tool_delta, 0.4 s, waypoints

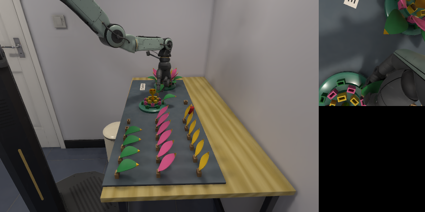R -1 417 1004, -19 61 -77, 21 79 58, 0, tips 20 48 148, 31 65 150, 8 63 150, -13 52 67. Base. Camera 509, 0 47 88, 100 0 0

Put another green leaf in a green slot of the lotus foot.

R499502503499501500501t500507498i499497499m500496498r500500500 B500500500
